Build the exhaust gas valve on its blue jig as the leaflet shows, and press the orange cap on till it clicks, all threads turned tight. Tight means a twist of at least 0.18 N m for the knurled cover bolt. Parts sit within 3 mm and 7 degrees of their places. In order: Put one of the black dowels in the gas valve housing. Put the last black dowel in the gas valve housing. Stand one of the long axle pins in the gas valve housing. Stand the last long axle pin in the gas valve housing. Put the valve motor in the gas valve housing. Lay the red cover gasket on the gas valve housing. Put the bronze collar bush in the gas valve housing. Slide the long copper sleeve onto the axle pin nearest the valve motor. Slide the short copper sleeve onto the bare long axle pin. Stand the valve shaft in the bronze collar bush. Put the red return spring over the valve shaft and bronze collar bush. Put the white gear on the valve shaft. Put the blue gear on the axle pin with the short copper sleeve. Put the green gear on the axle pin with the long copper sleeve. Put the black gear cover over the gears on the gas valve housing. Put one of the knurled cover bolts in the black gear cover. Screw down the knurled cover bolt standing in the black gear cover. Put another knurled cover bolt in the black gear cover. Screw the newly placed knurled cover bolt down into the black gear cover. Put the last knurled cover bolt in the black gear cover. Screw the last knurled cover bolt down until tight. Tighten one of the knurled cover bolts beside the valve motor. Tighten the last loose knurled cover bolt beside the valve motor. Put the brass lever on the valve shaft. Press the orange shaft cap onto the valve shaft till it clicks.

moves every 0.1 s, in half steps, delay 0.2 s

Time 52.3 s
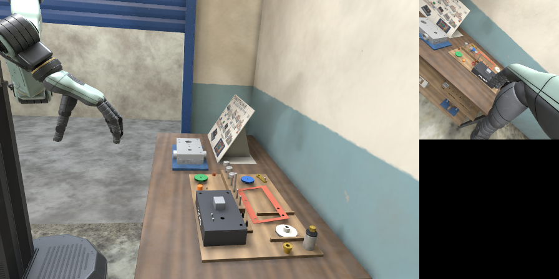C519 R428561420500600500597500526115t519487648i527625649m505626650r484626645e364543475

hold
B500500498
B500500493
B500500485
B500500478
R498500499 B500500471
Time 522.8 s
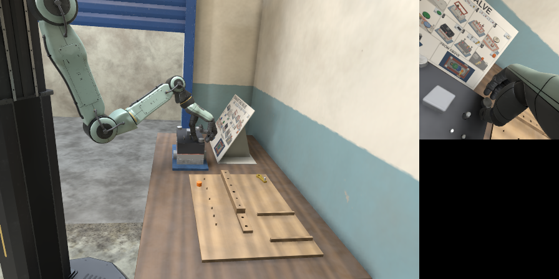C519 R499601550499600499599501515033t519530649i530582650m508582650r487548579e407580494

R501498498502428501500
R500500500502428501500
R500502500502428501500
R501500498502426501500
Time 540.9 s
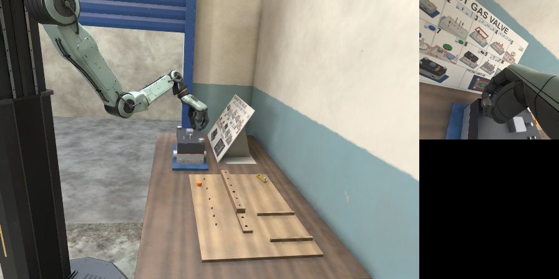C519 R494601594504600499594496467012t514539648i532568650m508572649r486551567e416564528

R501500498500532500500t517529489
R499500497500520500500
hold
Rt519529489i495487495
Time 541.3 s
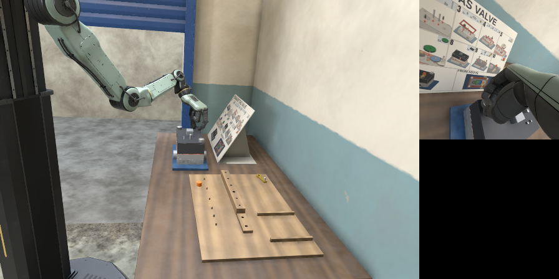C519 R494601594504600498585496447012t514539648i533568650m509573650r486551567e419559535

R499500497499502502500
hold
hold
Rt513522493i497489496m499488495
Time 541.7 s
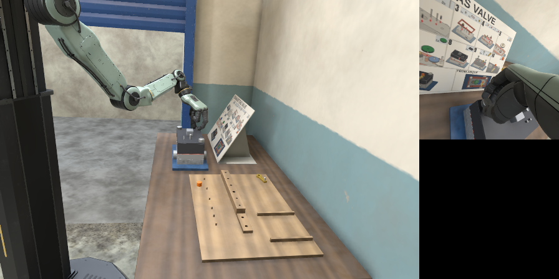C519 R494601594503600498584496446013t515539648i532569650m509573650r486551567e420558535

Rt505508499i499496499m499496499
Rt500499500i500501500m500501500
hold
R499502497i500501500
Rt500500499m500501500
Rt500498500i499502500m500503500
R500496500t502494500i500508499m500506500r500499503
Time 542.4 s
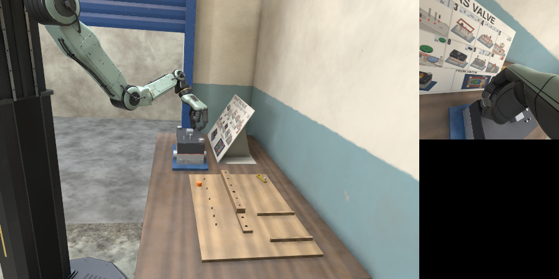C519 R494601594503600498584496445018t515536648i532572650m508574650r486551567e420558536

R500476500500498500500t504492501i499512499m500507500r500499506
R498454499500494500500t504495501i499509500r501499506
R492454498500478500500t502499500i499503500r501499507
R488466498500462500500t501501500i500499500r500499506
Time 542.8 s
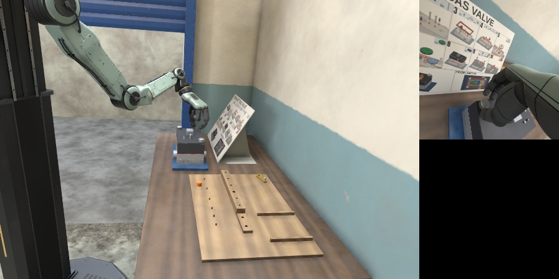C519 R494598594503600498584496446032t517530648i531582650m508581650r486550572e420558536

R481480496500450500500r500499505
R479490497500444500500i500499500
R479496497500440500500
R479498497502438501500
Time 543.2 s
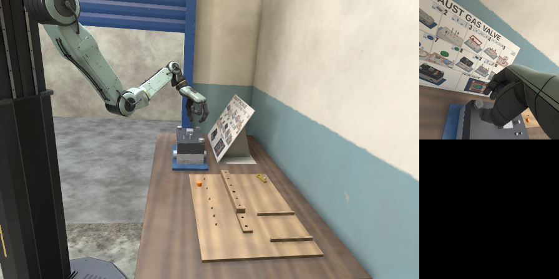C519 R491591594503600499597496474033t519530649i531582650m508582650r486549579e417563530

R477500496502438501500
R478500495500440500500
R480500495500440500500
R479500497502440501500
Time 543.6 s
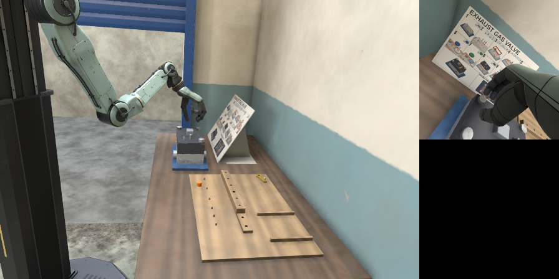C519 R486591593503600500598497521033t519530649i531582650m508582650r487549580e412571519

R479500497502440501500
R480500495502440501500
R481498496501440503500
R479500497501438503500
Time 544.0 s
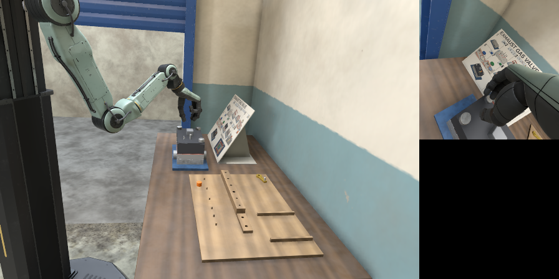C519 R481591592504600502578496562033t519530649i531582650m508582650r487549580e411575511

R479500497501438503500
R480500495501440503500
R481502496499440502500
R480504498499440502500
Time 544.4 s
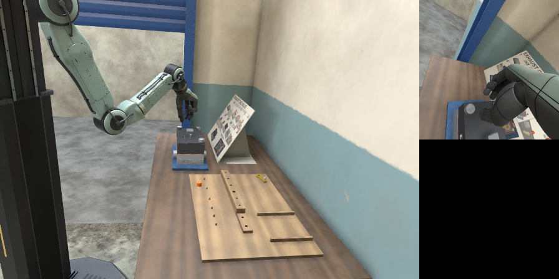C519 R476590592502600503542496591033t519530649i531582650m508582650r487549580e413575507

R480508498501444503500
R483516497501450503500
R488528498499464502500
R492538498499478502500
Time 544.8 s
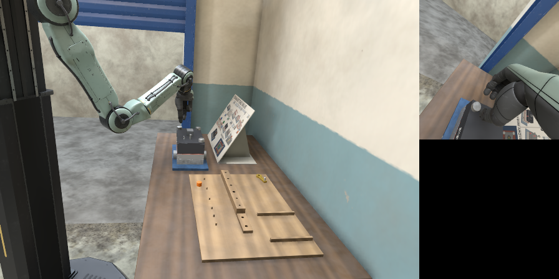C519 R472592591501600504499496600033t519530649i531582650m508582650r487549580e418573508

R497542498
R498538499499498502500
R500522500
hold
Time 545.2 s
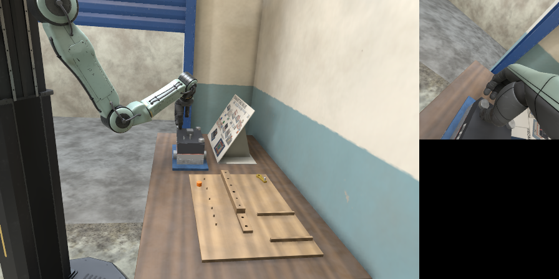C519 R471600591500600503485497599033t519530649i531582650m508582650r487549580e419573508

Rt500501500
hold
Rt500502500i500499500m500498500
Rt500505500i500496500m500495500
Ri500496500m500495500
Rt500505500i500496500m500494500
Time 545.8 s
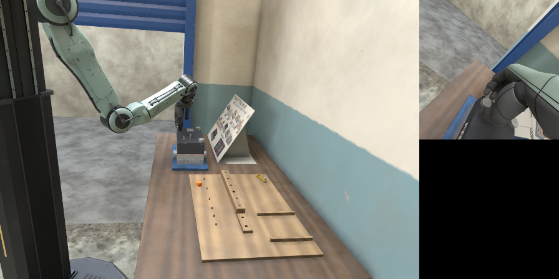C519 R471601591499600503485497599031t519531649i531581650m508581650r487549580e419573507

Rt500504500i500496500m500494500
Rt500504500i500496500m500494500
Rt500505500i500496500m500499500
Rt500500499i500495500
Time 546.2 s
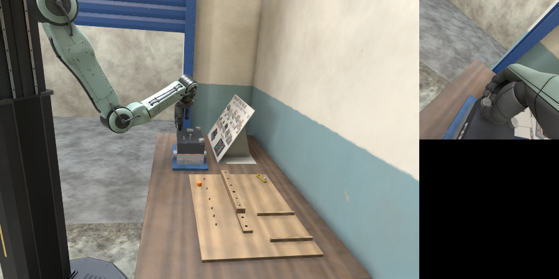C519 R471601591499600503485497599020t519536649i531576650m508574650r487549580e419573507

Rt500500499i500495500
Rt501508498i499498499m499495498
Rt502519495i498494497m499490496r500500497
Rt502524493i498492496m499489495
R500500500502502501500t502524493i498491497m500489496r500500496
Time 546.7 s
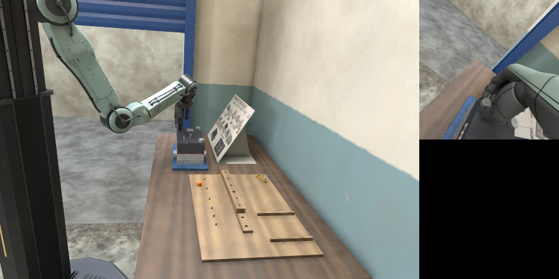C519 R470601591499600503485497599018t519536649i531572650m508573650r487549580e419573507

R499500502502514501500i498490497m500488495r500500497
R499500502501526498500t503525491i498489496m499487494r500500497
R499500502501532498500t504528489i498487495m499485493r500500497
R501500503500534500500t505529489r500501497
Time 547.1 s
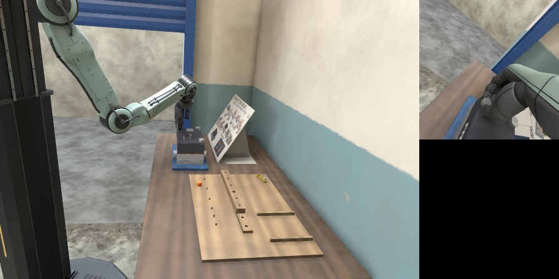C519 R470601591499600503489496599015t519538649i530572650m508573650r487549575e418574507

R501500503500534500500r500501497
R501500503500534500500r500501497
R502500501501534498500
R502500501501534498500t508529489i498489496r500501497
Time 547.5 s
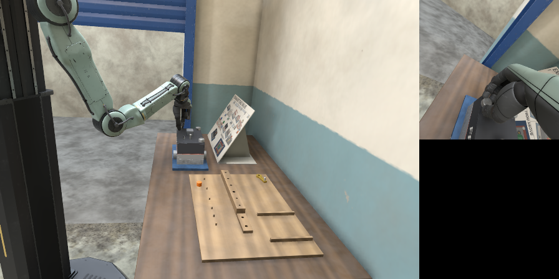C519 R470601591500600503513497599014t516539648i531571649m509573650r487550571e413576504

R502500501500536500500
R502500501500536500500
R502500501500534500500t510529490m498484493r500501499
R502500501500534500500
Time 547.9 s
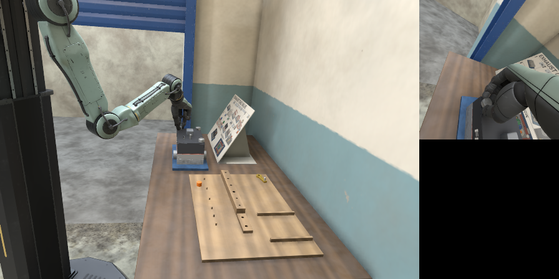C519 R470601591501600503538497592014t515539648i531570649m509573650r487551568e408578502

R502500501501534498500t512529489
R502500501501534498500
R502500501500534500500
R501500503500534500500
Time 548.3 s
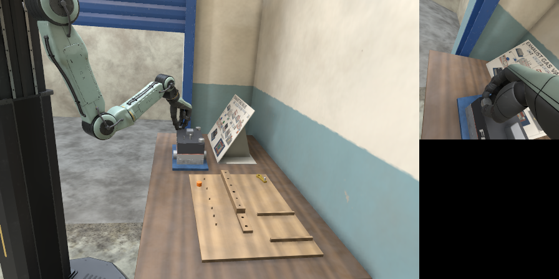C519 R470601591502600503560496580014t518539648i531571649m508572650r487552567e404579501

R501500503500534500500
R501500503500534500500
R501500503500534500500
R502500501500534500500
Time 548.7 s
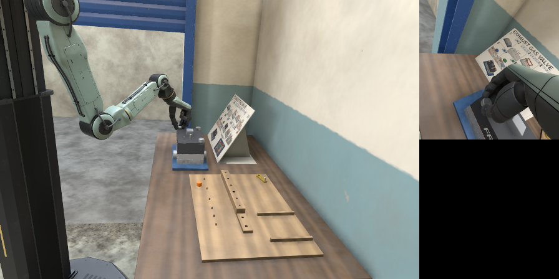C519 R470601591502600503578496562014t518539648i531571649m507572650r487552567e402579503

R502500501498534499500
R502500501498534499500
R502500501500534500500
R502500501500536500500t511529489i497488495
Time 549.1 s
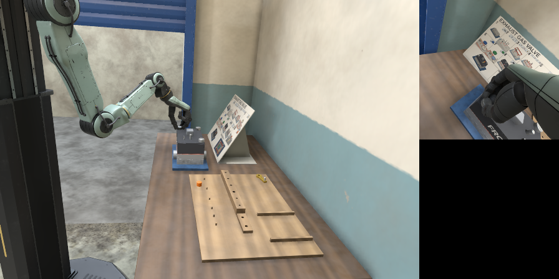C519 R470601591503600502591496541013t517539648i531571649m507572650r487552567e402578506

R502500501499536502500
R502500501499534502500t514529490i497489496
R503500499500534500500
R501500498500534500500
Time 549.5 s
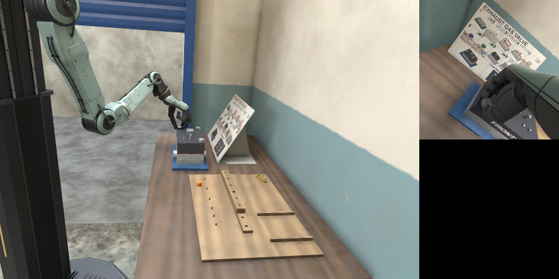C519 R470601591503600501599496516013t514539648i531570649m507572650r487552567e402577510

R501500498497522501500t516529489
hold
R501500498500504500500
Rt517529489i497489496
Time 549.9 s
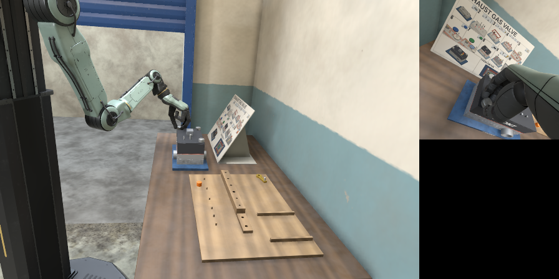C519 R470601592504600500600496496013t514540648i531570649m507573650r487552567e403575515

hold
Rt513522493i497491497m500488495
Rt505508498i499497499m500496498
Rt500499500i500501500m500501500
hold
Rt501500500m500501500
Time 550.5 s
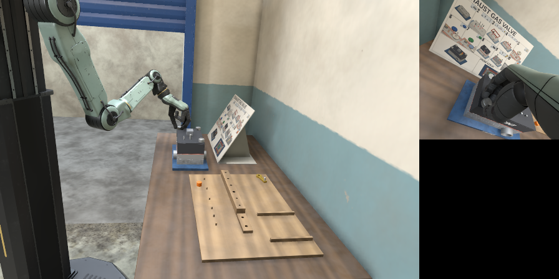C519 R470601592504600500600496495014t514539648i531570649m508573650r487552567e403575515

Rt501500500i500500499m500501500
Rt501498500i500503500m500503500
Rt503494500i500508500m500506500r500498504
R500498500t505492500i499511501m500507500r500497507
R500484500t504495500i499506500r500498509
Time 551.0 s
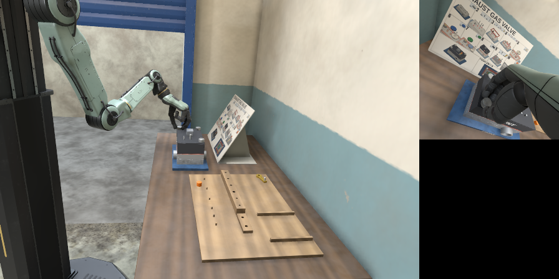C519 R470601591504600500600496494019t513536648i532573649m508575650r487552567e403575516

R500472500t503499500i499502500r500499507
R500480500r500500505
hold
Rr500500502
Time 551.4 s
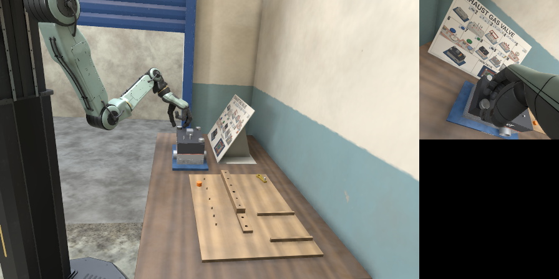C519 R470598591504600500600496494033t518530648i531582649m508582650r487549576e403574517

hold
R500498500
Rt500495501i499506502m500495497
Rt500482503i497521504m499480483
Rt501472502i496533501m499471461
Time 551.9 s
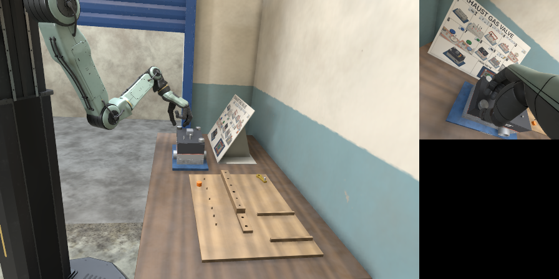C519 R470597591504600500600496494033t519530648i531582649m508582650r487549580e403574517

Rt500465498i492529498m500478449
Rt500475496i493521495m501492462
Rt500485497i494510497m501499484
Ri497504498m501501494
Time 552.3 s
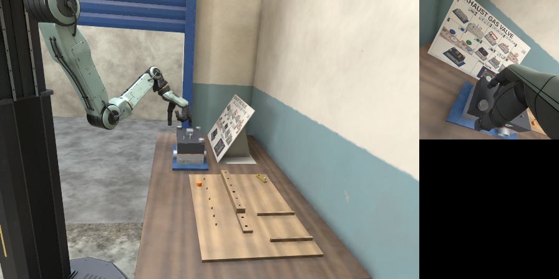C519 R470597591504600500600496494063t520502651i526615652m507552609r487549580e403574517

hold
hold
R507480488500496500500t500502500i500499500
R517460473498490499500t500505501i500496500
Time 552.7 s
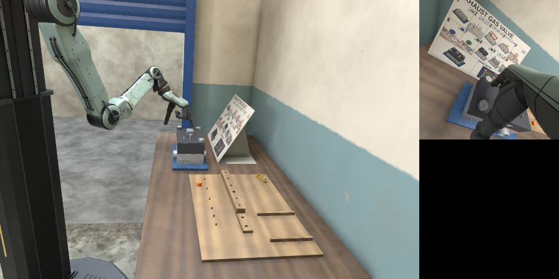C519 R470597591504600500600496494081t519487647i520621650m508552590r487549580e403574517

R536458447496480500500t500508501i500494500
R557470422494472499500t500509501i500495499
R571484409495466497500t500510500
R575496407495464497500t500510500i500499498
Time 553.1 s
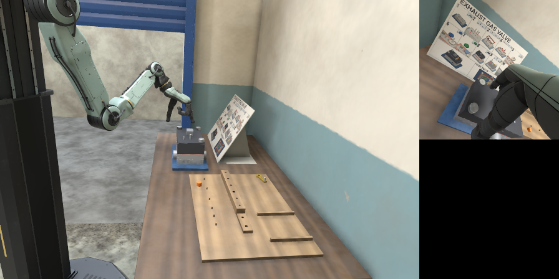C519 R475591585504600499600496502071t520492648i520611652m508553590r487549580e405575514

R578504409495466497500t500511500i500497499
R583508413496466495500t500511500i500493499
R585510417496466495500t500511500i500491500
R589510419494466494500t500510500i500490500
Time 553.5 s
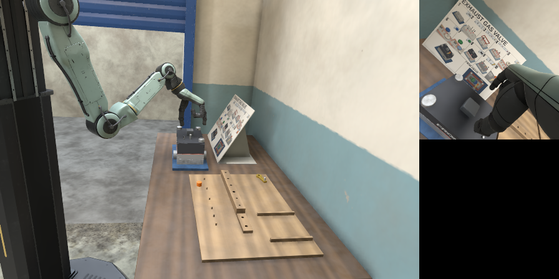C519 R491589565506600496596495529056t520505649i520608650m508553590r487549580e408578502

R591510423495466493500t500510500i500490500
R592512425497468494500t500509500i500489500
R596514427497468494500t500509500i500489500
R598516431497468494500t500509500i500489500
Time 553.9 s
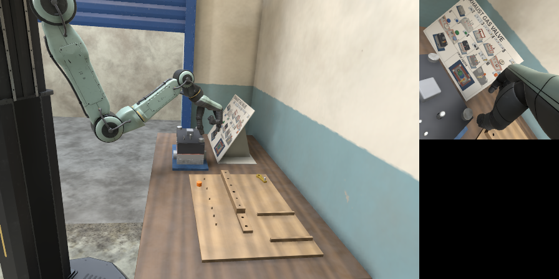C519 R510592547511599495584494553036t520519649i520595650m508553590r487549580e415578494

R599520434498468495500t500509500i501490500
R597524437499470493500t500509500i500494500
R591528443499474493500t500503500i500494500
R585530451498476495500t500504500i500496500
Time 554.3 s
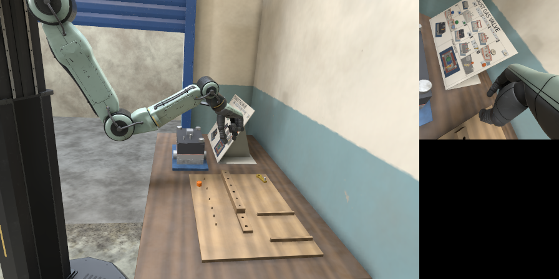C519 R532595532515599496568492573018t520530649i520582650m508552590r487549580e429573489

R575532460498478495500t500504499i501495499m500500499
R567536466498482495500t501512497i502488497m500500496r500500497
R559538471500484496500t500501500i500499500m499500500r500499500
R550538475499486497500i499504501m500500502r500500501
